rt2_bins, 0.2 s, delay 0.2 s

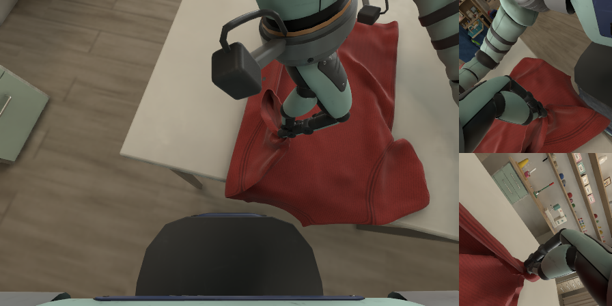R 645 -124 58, 31 21 -93, 33 89 31, 0, tips 10 36 104, 18 38 104, 3 43 107. L 334 -75 128, -11 26 -96, 20 95 24, 0, tips 10 -40 103, 17 -33 102, 3 -43 106. Base. Head 0 54. Camera 236 -1 373, 27 0 -96, 0 -100 0

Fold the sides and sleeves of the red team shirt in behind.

0 127 124 126 131 126 129 255 128 128 128 128 128 128 128 128 128 125 117 120 132 129 128 254 128 128 128 128 128 128 128 128 128 128 128 128 128 128
